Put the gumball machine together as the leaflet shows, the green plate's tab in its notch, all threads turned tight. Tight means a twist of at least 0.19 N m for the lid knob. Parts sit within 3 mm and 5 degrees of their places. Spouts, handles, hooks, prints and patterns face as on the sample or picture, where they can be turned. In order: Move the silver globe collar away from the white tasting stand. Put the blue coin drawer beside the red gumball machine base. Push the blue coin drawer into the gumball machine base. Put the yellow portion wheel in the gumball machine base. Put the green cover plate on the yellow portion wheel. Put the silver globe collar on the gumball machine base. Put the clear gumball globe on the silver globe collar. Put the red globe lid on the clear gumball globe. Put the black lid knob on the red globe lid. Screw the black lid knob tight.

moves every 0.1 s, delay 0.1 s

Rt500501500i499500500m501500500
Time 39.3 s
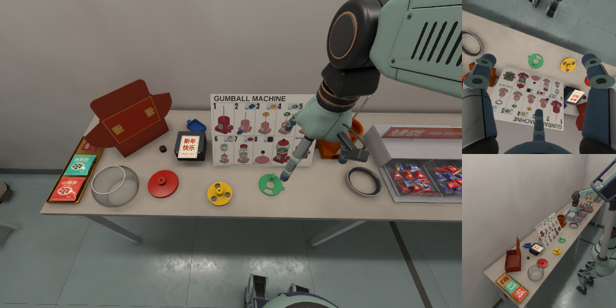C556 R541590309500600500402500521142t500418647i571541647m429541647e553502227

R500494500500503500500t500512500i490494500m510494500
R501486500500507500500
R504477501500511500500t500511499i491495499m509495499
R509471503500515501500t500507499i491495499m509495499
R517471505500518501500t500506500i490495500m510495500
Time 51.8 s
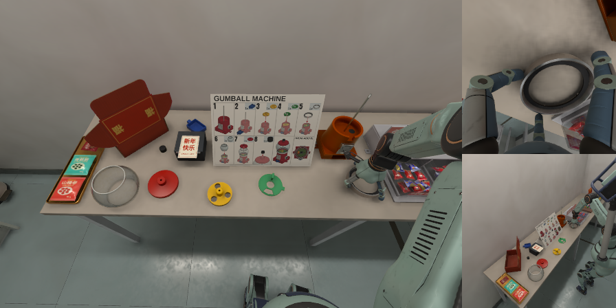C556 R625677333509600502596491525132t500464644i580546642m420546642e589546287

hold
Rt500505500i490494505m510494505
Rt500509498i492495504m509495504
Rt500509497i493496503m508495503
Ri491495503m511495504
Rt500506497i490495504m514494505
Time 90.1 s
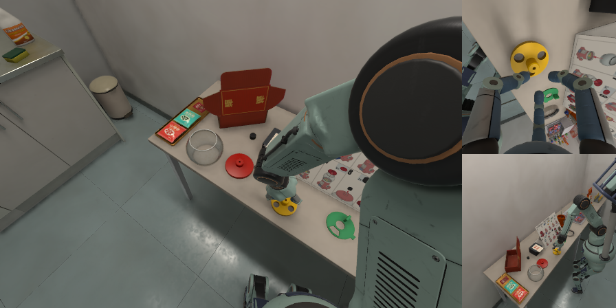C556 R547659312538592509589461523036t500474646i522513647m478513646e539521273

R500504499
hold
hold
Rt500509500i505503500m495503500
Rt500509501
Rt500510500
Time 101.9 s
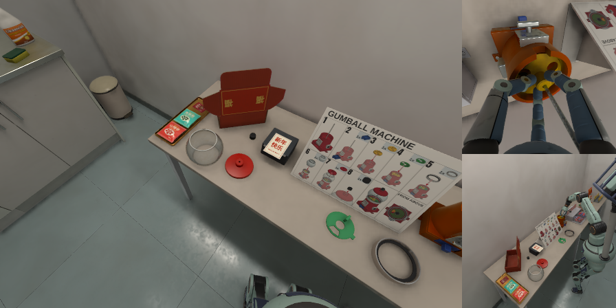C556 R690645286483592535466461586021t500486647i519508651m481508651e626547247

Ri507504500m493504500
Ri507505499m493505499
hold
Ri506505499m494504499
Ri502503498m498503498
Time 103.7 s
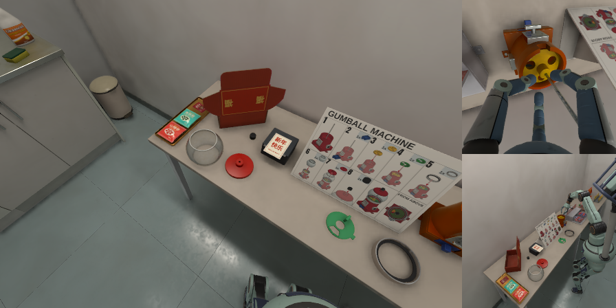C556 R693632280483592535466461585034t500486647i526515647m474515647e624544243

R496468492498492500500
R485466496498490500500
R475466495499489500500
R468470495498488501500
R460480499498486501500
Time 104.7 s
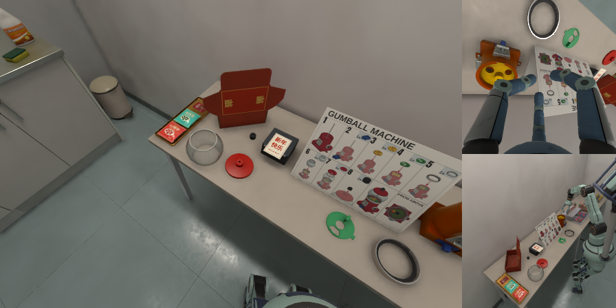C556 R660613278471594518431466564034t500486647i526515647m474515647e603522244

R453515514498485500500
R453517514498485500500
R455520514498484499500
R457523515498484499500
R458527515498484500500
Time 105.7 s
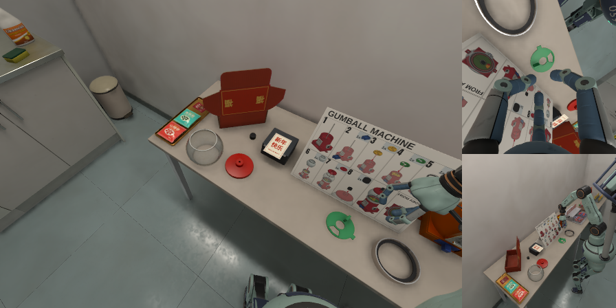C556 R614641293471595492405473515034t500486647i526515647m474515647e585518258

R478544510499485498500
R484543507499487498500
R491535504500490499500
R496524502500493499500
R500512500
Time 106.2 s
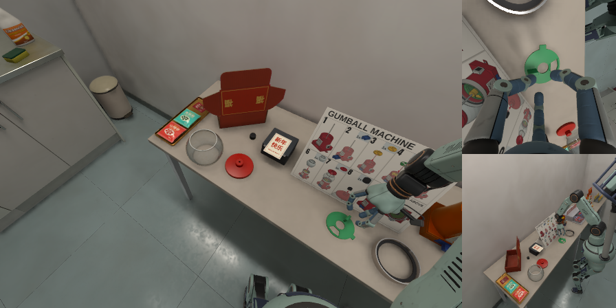C556 R605662296477596484403475492034t500486647i526515647m474515647e587528272

R500503500
hold
hold
Rt500504500i493496500
Ri494497502
hold
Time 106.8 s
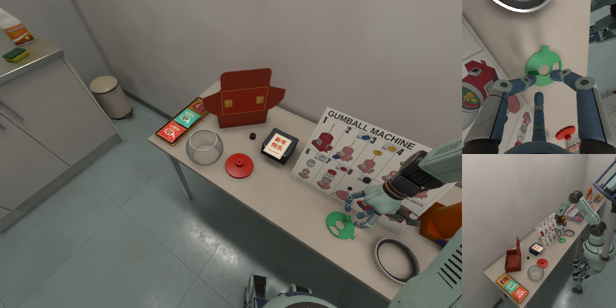C556 R605664296478596483403476491033t500487647i525514647m474515647e588530274

Ri494497501
Ri493496500
Ri492495499
Ri492495498
Ri493496498
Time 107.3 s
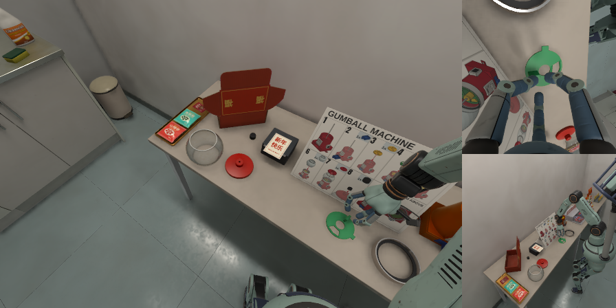C556 R605664296478596483403476491023t500490647i515509649m474515647e588530274

hold
hold
R500511499500499500500
R499521499
R499524500500499500500
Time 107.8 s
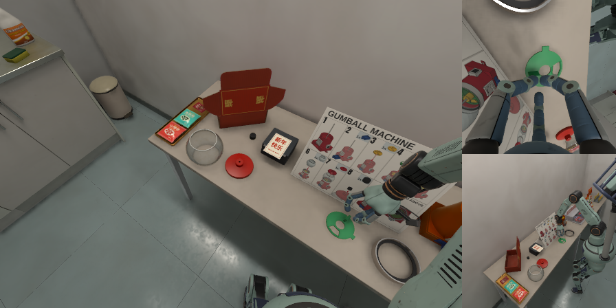C556 R605666296478596483403476490018t500490647i509505647m474515647e589531275

R500521500
R500512500
hold
hold
Rt500502500i498499500m508495500
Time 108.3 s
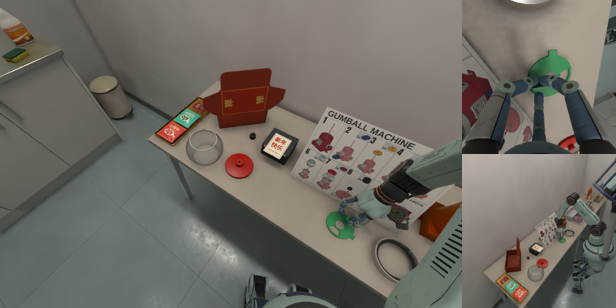C556 R605674296478596483404476489018t500490647i509505647m474515647e592537278

Rm506497502
Rm506497502
Rm506497501
Rm507496500
Rm508495500
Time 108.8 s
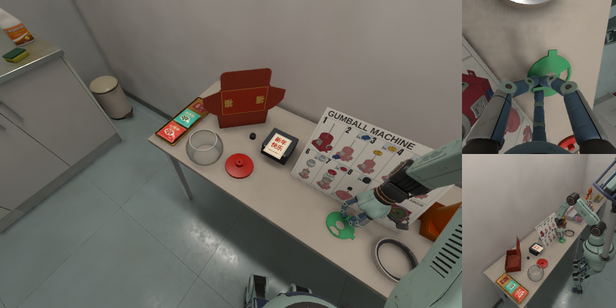C556 R605674296478596483404476489010t500492647i507505647m481511649e592537278

Rm508495499
Rm509494498
Rt500501499m511493496
Ri498499499
Rt500503498
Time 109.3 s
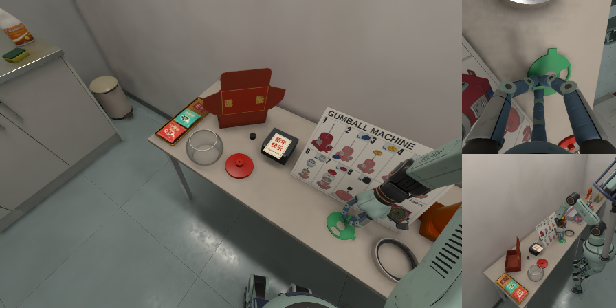C556 R605674296478596483404476489007t500491647i508503647m487507650e592537278

Rt500504497i496501498
R500498500t500506497i495502498
R500488500500501500500t500507497i494503498
R500474499500504500500
R500460499500508500500
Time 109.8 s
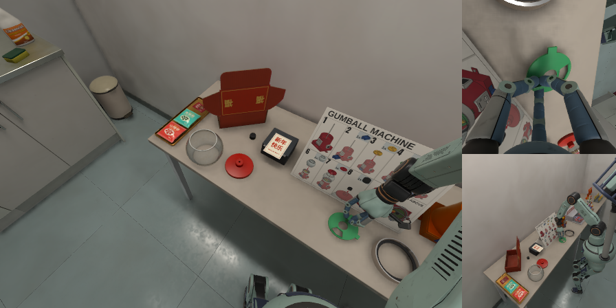C556 R605671296478596483403476491005t500493646i507505647m487508650e591535277

R501451499500512500500
R505447499500514500500
R510446499500515501500
R516448500500514501500
R521451499499513500500
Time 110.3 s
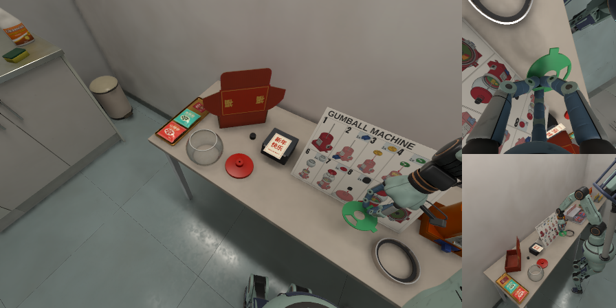C556 R608643296475596490404476514005t500493646i507505647m486508650e583520263

R526452499499513500500
R528454499500512501500
R530455499500512501500
R531456498499512500500
R533458498499512500500
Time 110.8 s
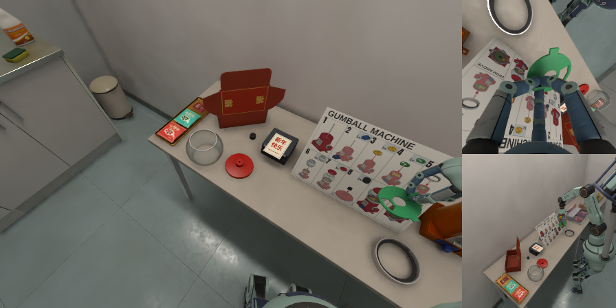C556 R622617295473596496410476536005t500493646i507505647m486508650e580514253

R536460498500512500500
R539462497500513500500
R541466495500514500500
R545471494500515500500
R547477494500516500500
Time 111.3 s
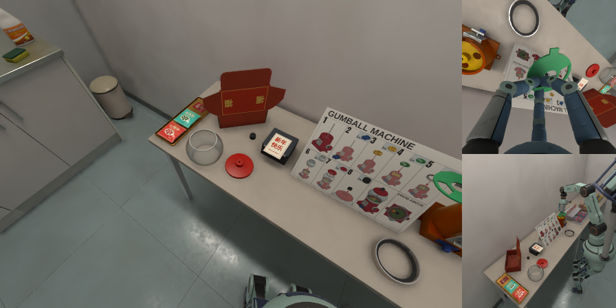C556 R643596293473596503422476558005t500493646i507505647m486508650e586515250

R550483492500516500500
R552489491500516500500
R552496490500516500500
R553501489500517500500
R553505488500516500500
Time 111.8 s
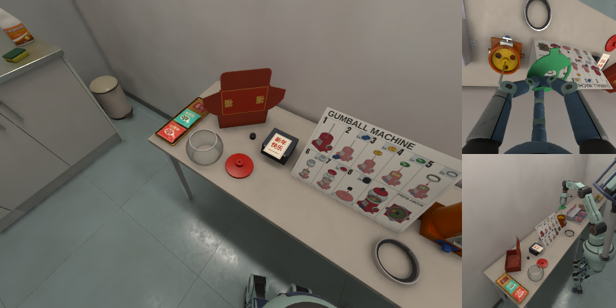C556 R671589289474596511443476579005t500493646i507505647m486508650e605526250

R550509488500514499500
R540515490500511499500
R529521492501507499500
R518532495
R511543496500500500500
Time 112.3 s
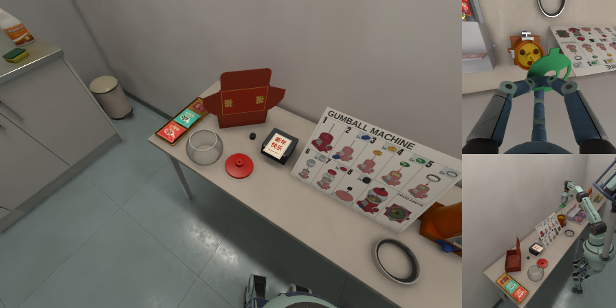C556 R693597284477596516460476588005t500493646i507505647m486508650e624546247

R506550498
R503554499
R502552500
R501549500
R500536500
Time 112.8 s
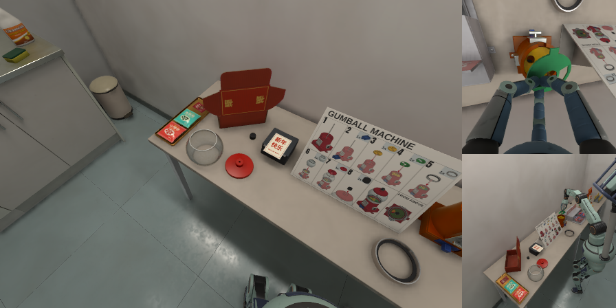C556 R695625283477596516460476588005t500493646i507505647m486508650e628552248

R500524500
R500513500
hold
R500501500
hold
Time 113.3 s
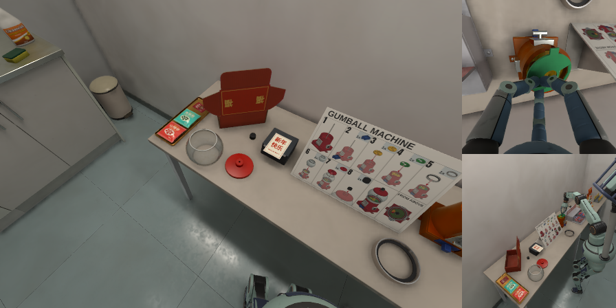C556 R695635282477596516460476588005t500493646i507505647m486508650e629554249

hold
hold
R500500500502500499500
R499501500506500498500
R498503500509501497500
R498505500511501497500
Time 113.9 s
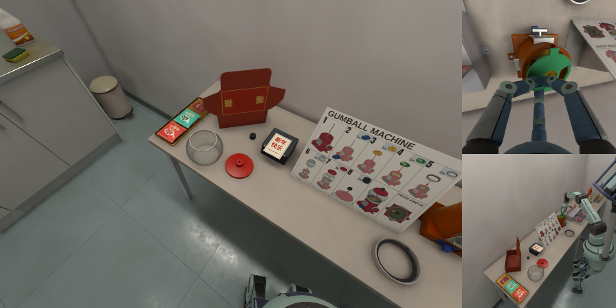C556 R695635283479595521459472587005t500493646i507505647m486508650e628552248

R499505500509501497500
R499506499505501498500
R500505500
R500505500501500500500
R500506500
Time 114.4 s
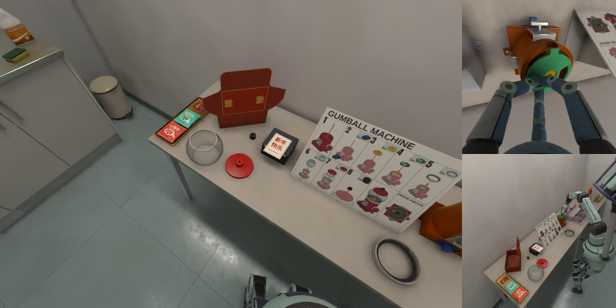C556 R695638283483593532459464584005t500493646i507505647m486508650e626548245

R500506500
R500505500
R500505500501500500500
R500506500
R500506500
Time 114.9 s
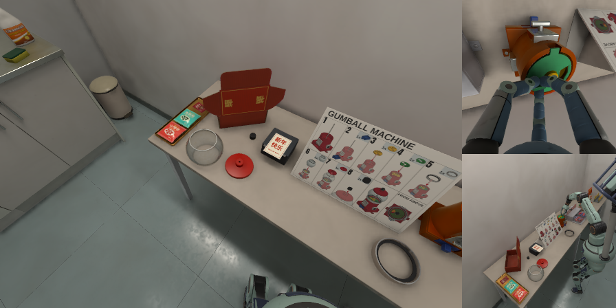C556 R695641283483593533459463584005t500493646i507505647m486508650e627549245

R500506500
R500506500
R500506500
R500505500
R499505500
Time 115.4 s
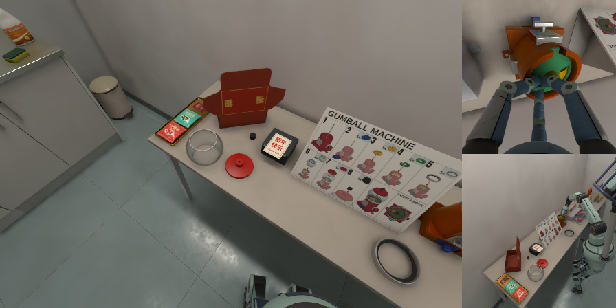C556 R695645283483593533460463584005t500493646i507505647m486508650e628551245

R500500500
hold
hold
hold
hold
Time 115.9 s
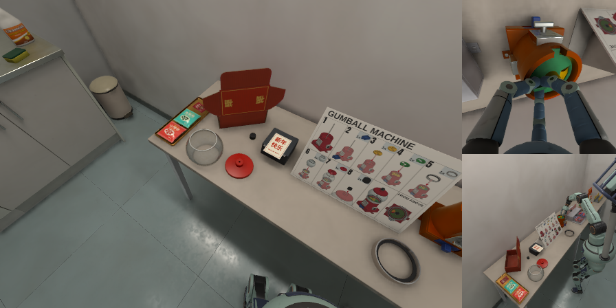C556 R695645283483593533460463584005t500494646i507506647m486509650e628551245

hold
Rt500493501i502501500m495503500
Rt500489501i504502500m492504500
Rt500490500i505503500m493504500
Rt500488502i503502500
R500501499t500488503i499500500m501500500
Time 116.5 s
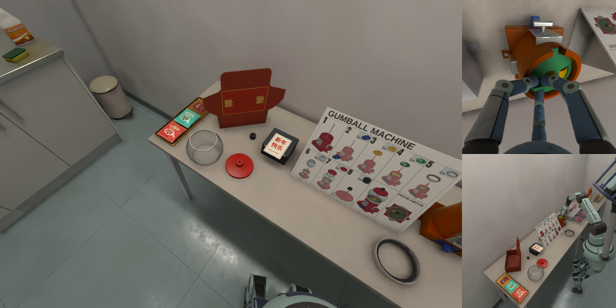C556 R695644283483593533459463584014t500490644i510507646m480512650e628551245

Rt500490506m503498500
Rt500495505i497499500
Rt500502503
Rt500504502
Rt500503502m501500500
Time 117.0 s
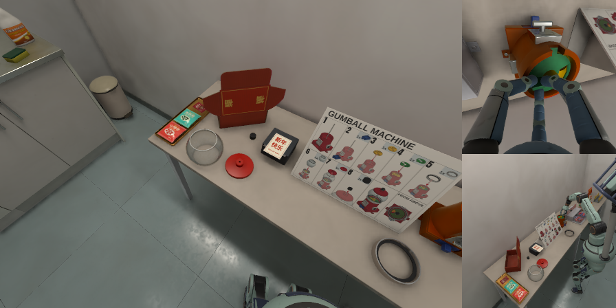C556 R695644283483593533459463584013t500489646i508507647m482511650e628550245

Rt500500502
Rt500497501
R500498499t500493499i504500500m505496496
R502488496t500480498i515506500m495502496
R504477492t500468497i525512500m484509497
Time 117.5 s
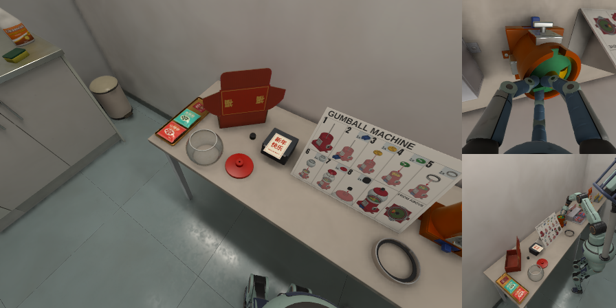C556 R695644283483593533460463584011t500491647i508507646m483510650e628551245

R506470489500504499500t500458496i532518500m471517498
R506469489499509499500t500461499i534520500m466520499
R503476493499514499500t500464501i535521499m465520499
R501484497499517499500t500472503i530517500m471517500
R499489499498518499500i522512499m479512499
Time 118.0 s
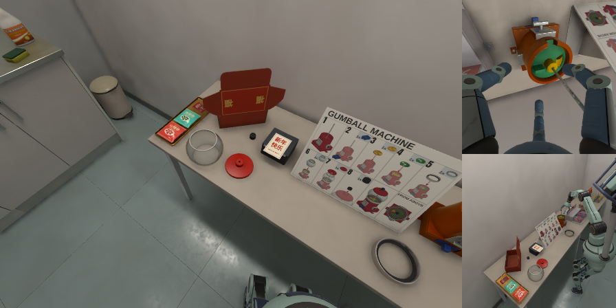C556 R697630279489593534470464588103t500438645i549529647m450529647e624543242

R499490500498519499500
R499489500498519499500t500495499
R498489500498519499500i501501500
R497489500498518499500t500498499
R497488500498519499500
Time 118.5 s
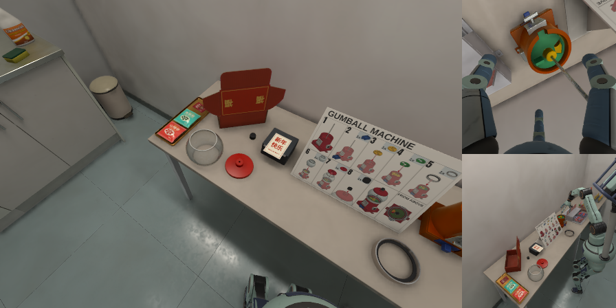C556 R697624278502595532502467595142t500418646i571541646m429541646e616533242

R495487499498519500500
R493487498498518500500
R492487497498518500500
R490487497497519500500
R488486496497519500500
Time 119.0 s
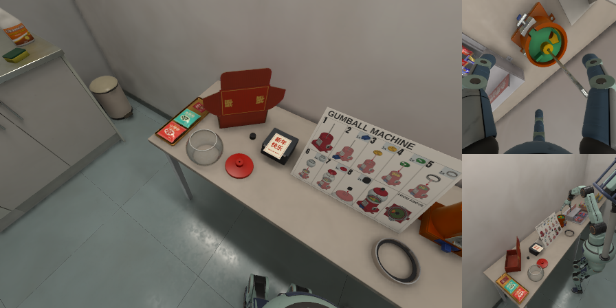C556 R694618277513596526535471589142t500418646i571541647m429541646e607525243

R486486496498518500500
R485488495498518500500
R485490495498519501500
R484492495498519501500
R483494494498519501500
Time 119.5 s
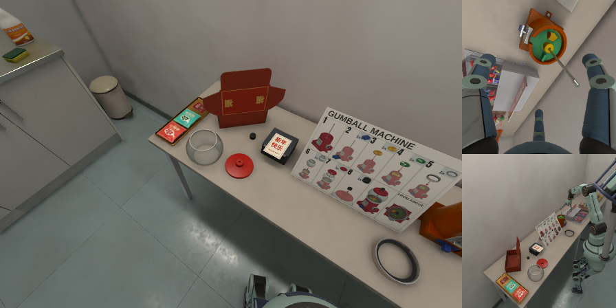C556 R687611274521596516564474572142t500418646i571541647m429541646e596518243

R483496494498519501500
R484497495498518502500
R483498495498519502500
R483498494498519502500
R483498494498519502500
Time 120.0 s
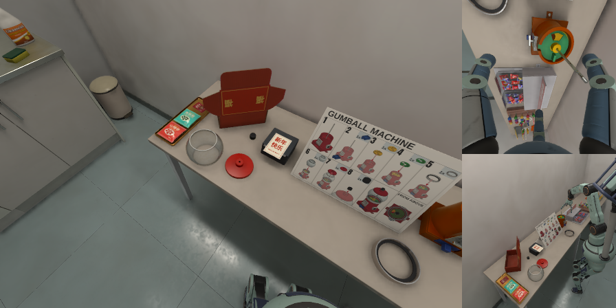C556 R678609271522597505586478546142t500418646i571541647m429541646e588513243

R483500494498519502500
R483501494499519502500
R483501494499519502500
R484502494499518502500
R484503495499518502500
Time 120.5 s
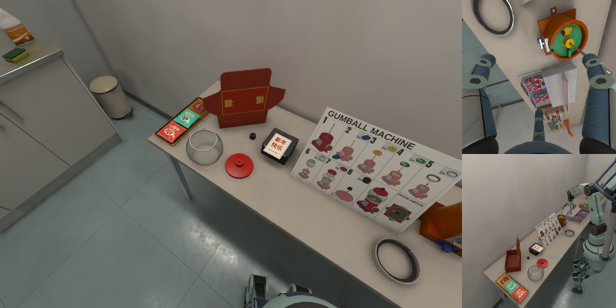C556 R668608267519598495597482513142t500418646i571541647m429541646e583511243

R485504495499519502500
R485505495499519503500
R485506495499519503500
R486507495500518502500
R486507495500518502500
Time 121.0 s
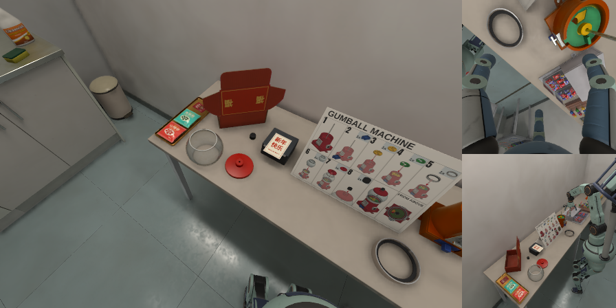C556 R660611264512599487597486478142t500418646i571541647m429541646e581510243

R486507495500518503500
R486509495500519503500
R487510495500519502500
R487510496500519502500
R487510496501518503500
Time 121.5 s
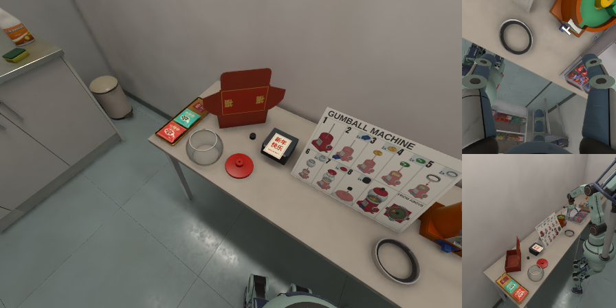C556 R652615261502599485583490446142t500418646i571541647m429541646e580510243

R488511495501518503500
R488512495501519502500
R488512496501518502500
R488513496501518502500
R489513496501519502500
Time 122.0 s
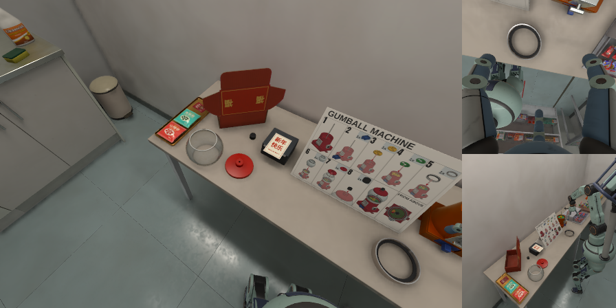C556 R644622259493599487560494420142t500418646i571541647m429541646e582510243

R490513496502519502500
R490514496502518502500
R491514497501518501500
R491515497501519501500
R492515497502519501500
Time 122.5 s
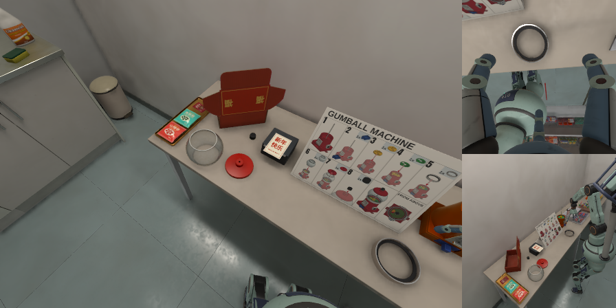C556 R638629257486599493528497404142t500418646i571541647m429541646e584511242

R493516496502518502500
R493516497502518501500
R494516498502518501500
R494516498503519501500
R495516498503518500500
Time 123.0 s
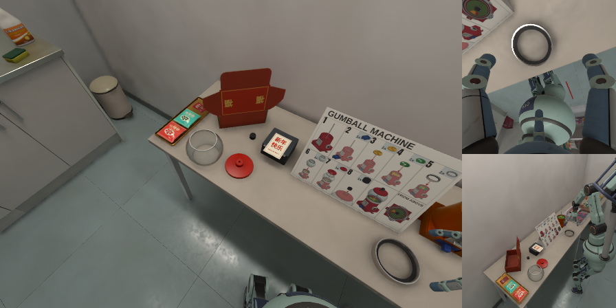C556 R634638256483599502492501400142t500418646i571541647m429541646e587513242

R495517497502518500500
R496517498502519500500
R496517499502519500500
R497517499502518500500
R498517498503518500500
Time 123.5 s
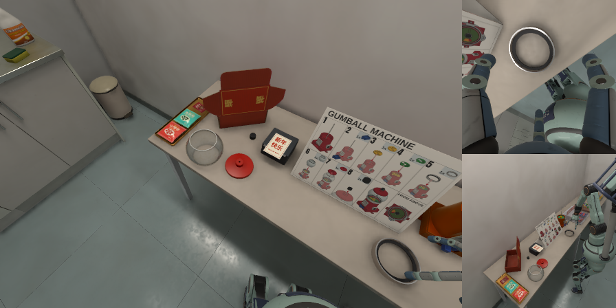C556 R632647255485598512458505410142t500418646i571541647m429541646e592515241

R497519498503519500500
R498519499502519499500
R498519500502518499500
R498518500502518499500
R499519500502519499500
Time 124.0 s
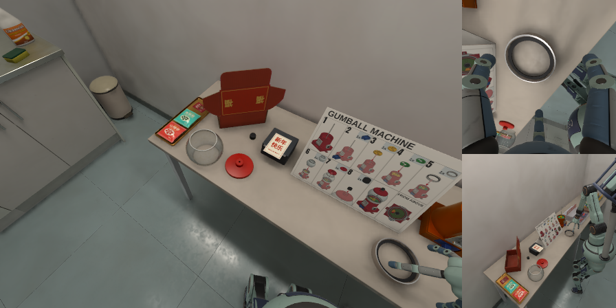C556 R631657255491597521429509430142t500418646i571541647m429541646e598518241

R499519500502519499500
R500518500502518499500
R500517500502517498500
R500513500502513498500
R499509500501509499500
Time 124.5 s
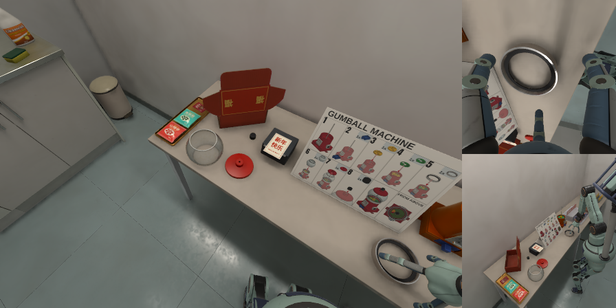C556 R631667255501597525410512458142t500418646i571541647m429541646e605523242

R500505500500505500500
hold
hold
hold
Rt500490495i512507493m491505495
Ri513508492
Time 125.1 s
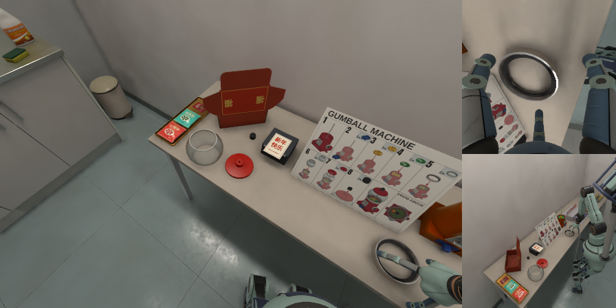C556 R631670255504597525407513466142t500418646i572541647m429541646e607525243

Ri513507492
Ri512507491
Ri511506491
Ri510506491
Ri508505491
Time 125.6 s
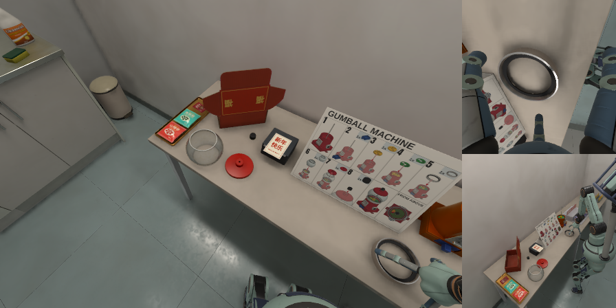C556 R631670255504597525407513466142t500408641i591552634m420546641e607525243

hold
hold
R499510500i502501498
R499520501
R500523501501501499500
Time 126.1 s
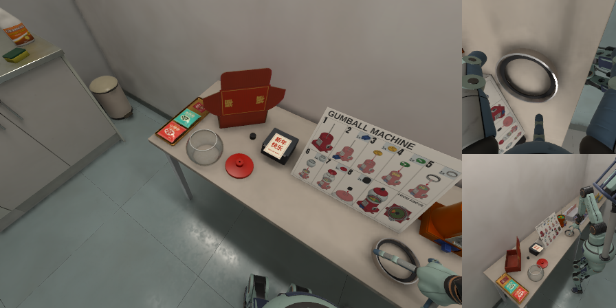C556 R630673255504597525407513466142t500408641i595555629m420546641e609526244

R500520500
R499512500500500500500
hold
hold
hold
Rm512493505
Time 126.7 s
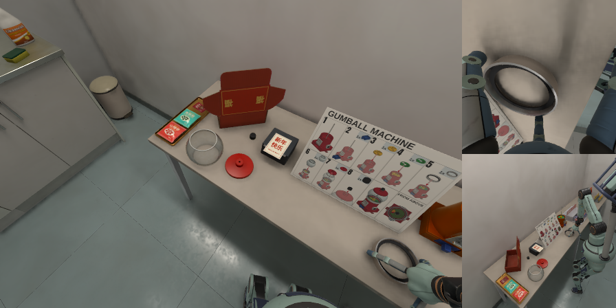C556 R630680255504597526407513467142t500408641i596556628m420546641e615533246

Rt500508504
Rt500505503m512493505
Rm511493503
Rt500499500m513492504
Rt500496498m515491504
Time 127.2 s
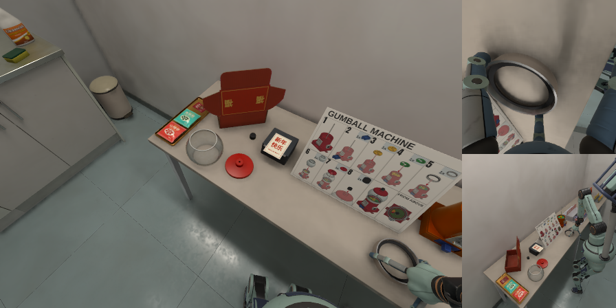C556 R630680255504597526407513467142t500412643i596556628m432540646e615533246

Rt500497498m517489504
Rm516488503
Rm513488502
Rt500503501m510489501
Rt500505502m507491501
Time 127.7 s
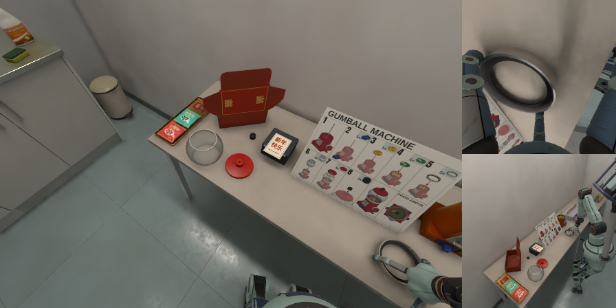C556 R630680255504596526407513467142t500404639i596556628m442535648e615533246

hold
Rt500498499m496502501
Rt500505503m499501502
Rm502499503
R500500500m499500502
Rm496501501
Rm493503499
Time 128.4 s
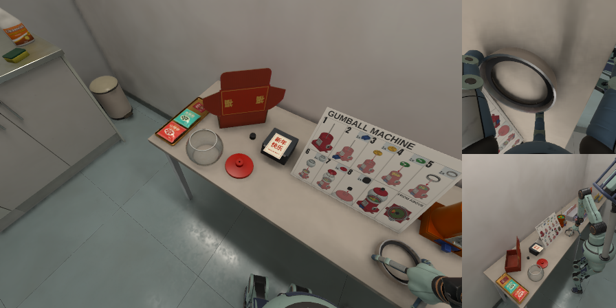C556 R630680255504596526407513467142t500405639i596556628m440537650e615533246

Rt500503502m488505496
Rt500503502m489505495
Rm497502498
Rt500503502m503499501
Rm505498502
